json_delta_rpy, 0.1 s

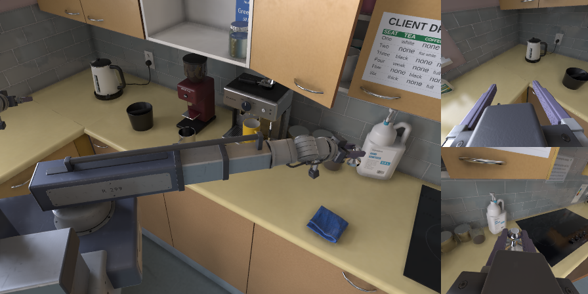R 108 -972 1296, 24 -90 -38, -97 -26 0, 29. L 680 170 1278, 89 0 -46, 0 -100 0, 80. Camera -498 -420 1906, 75 -15 -65, -20 -98 0

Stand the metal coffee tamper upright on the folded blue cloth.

{"right": {"position": {"x": -0.2, "y": 0.3, "z": -1.8}, "grip": 0.00}, "left": {"position": {"x": -0.1, "y": -0.4, "z": -1.8}}}
